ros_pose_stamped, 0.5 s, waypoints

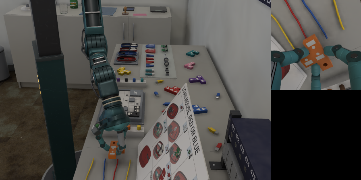R 27 -502 53, 0 0 -100, -11 99 0, 31, tips 0 -23 152, 22 13 153, -19 11 151. Base. Camera -187 -1251 687, 31 82 -47, 94 -35 0
pose: {position: {x: 0.0272, y: -0.5023, z: 0.0534}, orientation: {x: 0.057, y: -0.998, z: 0.000, w: 0.000}}
gripper: {position: 0.0308}
thumb: {thumb_x: 0.0000, thumb_y: -0.0230, thumb_z: 0.1516}
index: {index_x: 0.0222, index_y: 0.0128, index_z: 0.1526}
middle: {middle_x: -0.0194, middle_y: 0.0112, middle_z: 0.1513}
base: {forward: 0.0000, left: 0.0000, turn_left: 0.000}

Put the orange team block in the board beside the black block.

pose: {position: {x: 0.0767, y: -0.4290, z: 0.0737}, orientation: {x: 0.250, y: -0.968, z: -0.018, w: 0.019}}
gripper: {position: 0.0160}
thumb: {thumb_x: 0.0000, thumb_y: -0.0173, thumb_z: 0.1495}
index: {index_x: 0.0100, index_y: 0.0060, index_z: 0.1476}
middle: {middle_x: -0.0112, middle_y: 0.0066, middle_z: 0.1480}
base: {forward: 0.0000, left: 0.0000, turn_left: -0.001}
